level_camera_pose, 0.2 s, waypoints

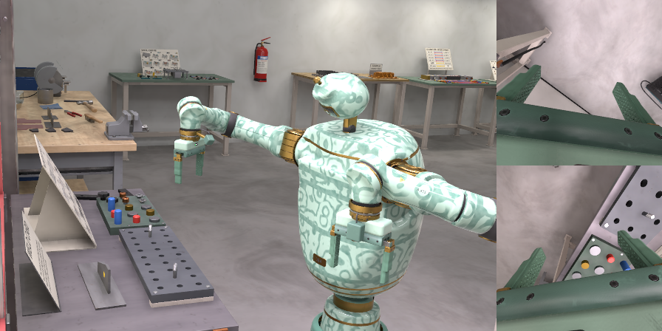R -158 532 1920, 1 100 0, -47 1 -88, 110. L 271 532 1246, 1 100 0, 80 0 -61, 110. Base. Camera 728, 1 25 97, 100 -6 0
R461633730501600500453501412110 L568633562501600500580500439110 B500500500

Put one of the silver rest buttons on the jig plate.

R460633730501600500453501412110 L567633561501600500580500439110 B510500494
